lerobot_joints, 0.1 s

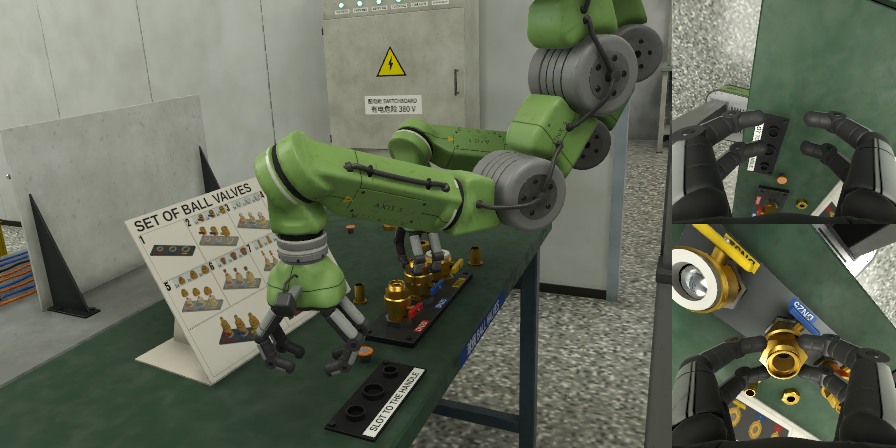R joints -32 -22 38 85 136 125 36, 355 -25 74, 0 0 -100, -67 74 0, 29, tips 18 -24 130, 18 22 131, -18 22 131, -18 -22 131. L joints 49 -21 44 86 125 141 -91, 304 455 132, 0 0 -100, 97 23 0, 37, tips 19 27 130, 18 -26 131, -18 -26 130, -18 26 131. Torso joints 847. Base. Camera -83 1045 532, 48 -83 -29, -88 -48 -8
{"right_j1.pos": -32.0, "right_j2.pos": -22.3, "right_j3.pos": 38.1, "right_j4.pos": 84.7, "right_j5.pos": 136.2, "right_j6.pos": 125.0, "right_j7.pos": 36.2, "right_grip.pos": 23, "right_thumb_x.pos": 18.1, "right_thumb_y.pos": -23.5, "right_thumb_z.pos": 129.8, "right_index_x.pos": 18.4, "right_index_y.pos": 21.6, "right_index_z.pos": 130.7, "right_middle_x.pos": -18.4, "right_middle_y.pos": 21.9, "right_middle_z.pos": 130.5, "right_ring_x.pos": -18.4, "right_ring_y.pos": -22.2, "right_ring_z.pos": 130.6, "left_j1.pos": 49.2, "left_j2.pos": -20.6, "left_j3.pos": 44.1, "left_j4.pos": 86.0, "left_j5.pos": 125.1, "left_j6.pos": 141.5, "left_j7.pos": -90.9, "left_grip.pos": 29, "left_thumb_x.pos": 18.7, "left_thumb_y.pos": 26.5, "left_thumb_z.pos": 130.3, "left_index_x.pos": 18.4, "left_index_y.pos": -26.4, "left_index_z.pos": 130.6, "left_middle_x.pos": -18.4, "left_middle_y.pos": -26.2, "left_middle_z.pos": 130.1, "left_ring_x.pos": -18.4, "left_ring_y.pos": 26.4, "left_ring_z.pos": 130.8, "t1.pos": 847.5, "forward.pos": 0.0, "left.pos": 0.0, "turn_left.pos": 0.0}

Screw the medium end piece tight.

{"right_j1.pos": -32.1, "right_j2.pos": -20.3, "right_j3.pos": 34.4, "right_j4.pos": 87.3, "right_j5.pos": 135.1, "right_j6.pos": 126.6, "right_j7.pos": 65.2, "right_grip.pos": 11, "right_thumb_x.pos": 18.9, "right_thumb_y.pos": -13.3, "right_thumb_z.pos": 125.3, "right_index_x.pos": 18.4, "right_index_y.pos": 4.4, "right_index_z.pos": 121.1, "right_middle_x.pos": -18.4, "right_middle_y.pos": 3.0, "right_middle_z.pos": 120.7, "right_ring_x.pos": -18.4, "right_ring_y.pos": -4.6, "right_ring_z.pos": 121.2, "left_j1.pos": 49.2, "left_j2.pos": -20.6, "left_j3.pos": 44.0, "left_j4.pos": 86.0, "left_j5.pos": 125.1, "left_j6.pos": 141.4, "left_j7.pos": -90.9, "left_grip.pos": 29, "left_thumb_x.pos": 18.7, "left_thumb_y.pos": 25.7, "left_thumb_z.pos": 130.1, "left_index_x.pos": 18.4, "left_index_y.pos": -26.5, "left_index_z.pos": 130.6, "left_middle_x.pos": -18.4, "left_middle_y.pos": -26.3, "left_middle_z.pos": 130.0, "left_ring_x.pos": -18.4, "left_ring_y.pos": 26.1, "left_ring_z.pos": 130.7, "t1.pos": 847.6, "forward.pos": 0.2, "left.pos": 0.0, "turn_left.pos": 0.0}
